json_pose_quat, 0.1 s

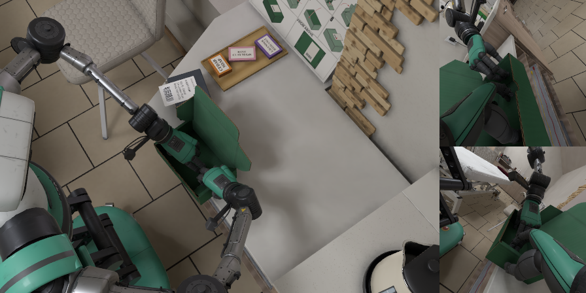R 474 -101 760, -3 22 -98, -12 97 22, 29, tips 15 30 125, 23 74 125, 6 74 125, -10 43 56, -22 41 52. L 466 21 737, 21 7 -98, -35 94 -1, 71, tips 12 -5 124, 21 -94 124, 6 -89 125, -10 -40 65, -21 -39 59. Base. Camera 298 -542 2041, 19 38 -90, 85 -53 -5
{"right": {"position": [0.474, -0.101, 0.760], "rotation": [0.009, 0.060, -0.992, -0.110], "gripper": 0.029, "thumb": [0.015, 0.030, 0.125], "index": [0.023, 0.074, 0.125], "middle": [0.006, 0.074, 0.125], "ring": [-0.010, 0.043, 0.056], "little": [-0.022, 0.041, 0.052]}, "left": {"position": [0.466, 0.021, 0.737], "rotation": [0.110, -0.178, 0.978, 0.014], "gripper": 0.071, "thumb": [0.012, -0.005, 0.124], "index": [0.021, -0.094, 0.124], "middle": [0.006, -0.089, 0.125], "ring": [-0.010, -0.040, 0.065], "little": [-0.021, -0.039, 0.059]}, "base": [0.000, 0.000, 0.000]}

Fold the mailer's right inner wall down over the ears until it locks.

{"right": {"position": [0.473, -0.099, 0.756], "rotation": [0.012, 0.062, -0.992, -0.110], "gripper": 0.017, "thumb": [0.016, 0.044, 0.121], "index": [0.023, 0.069, 0.125], "middle": [0.006, 0.069, 0.124], "ring": [-0.010, 0.041, 0.065], "little": [-0.021, 0.039, 0.059]}, "left": {"position": [0.464, 0.025, 0.724], "rotation": [0.105, -0.175, 0.979, 0.019], "gripper": 0.070, "thumb": [0.015, -0.006, 0.124], "index": [0.024, -0.092, 0.125], "middle": [0.006, -0.088, 0.125]}}
